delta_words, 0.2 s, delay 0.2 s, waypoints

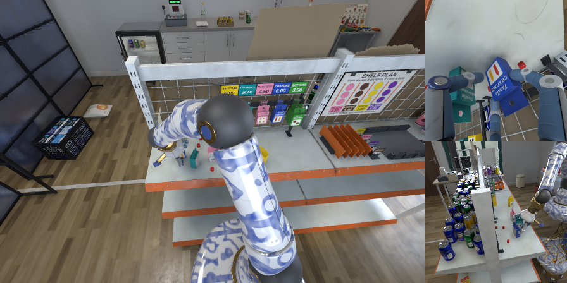R -154 618 504, 8 88 47, -34 -42 84, 53, tips 0 -32 139, 33 16 141, -32 16 140. Base. Camera 682, 0 73 68, 100 0 0

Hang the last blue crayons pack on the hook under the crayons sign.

R right 44 up 133 away 4 tipaway 0 close 15t500500500i492499498m508498498 B501500500
